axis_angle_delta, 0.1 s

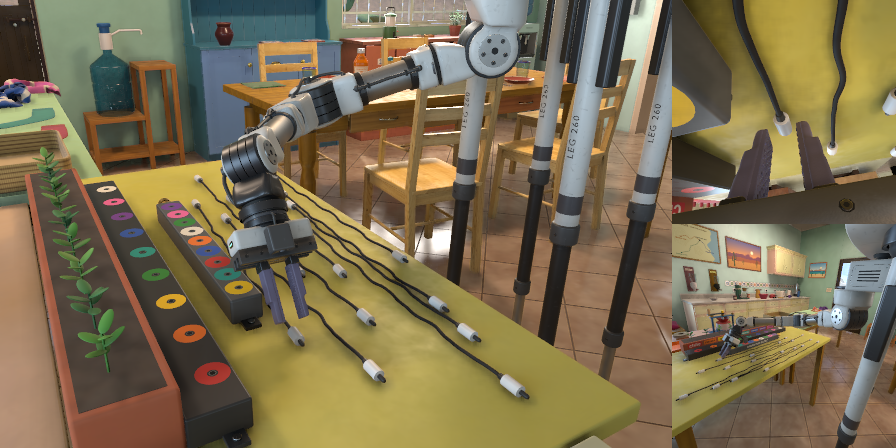R 808 264 34, 3 62 -79, -100 4 0, 23. Base. Camera 1079 862 434, -46 -80 -38, -87 49 1

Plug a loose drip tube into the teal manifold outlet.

position: 0.1 1.0 -1.3; rotation: -0.06 -0.04 -1.00 0.6
base: 0.0 0.0 0.0
